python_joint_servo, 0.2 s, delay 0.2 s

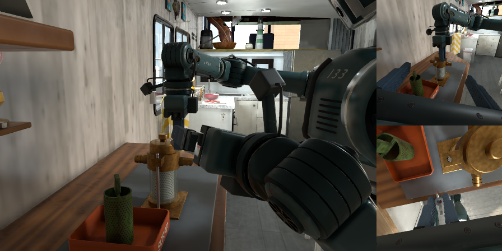R joints 97 9 -84 83 -83 98 69, 450 21 1134, -1 -1 -100, 11 -99 1, 17. L joints -11 31 46 136 -64 77 -51, 323 258 1208, 52 -85 -7, -83 -49 -26, 110. Torso joints 482. Base. Camera 258 666 1316, 25 -95 -20, -97 -25 0
right.servo_j([1.699, 0.161, -1.468, 1.456, -1.450, 1.717, 1.196])
right.gripper.move(0.017)
left.servo_j([-0.191, 0.536, 0.806, 2.377, -1.117, 1.340, -0.898])
left.gripper.move(0.110)
torso.move(0.482)
base.move(0.000, 0.000, 0.000)

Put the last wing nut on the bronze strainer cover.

right.servo_j([1.695, 0.179, -1.483, 1.280, -1.483, 1.722, 1.000])
right.gripper.move(0.000)
